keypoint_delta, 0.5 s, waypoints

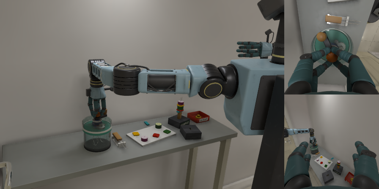R 473 171 1221, -96 7 28, 27 -2 96, 112, tips 19 -66 131, 19 66 131, -19 66 131, -19 -66 131. L -186 480 1100, 0 100 0, 53 0 -84, 0, tips 20 6 130, 19 -10 129, -19 -5 129, -19 11 130. Base. Camera 648, 2 33 95, 100 -5 0

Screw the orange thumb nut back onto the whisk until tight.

R500500501 L500501500503500497498500504t499498499i500497499m500504498r500504499
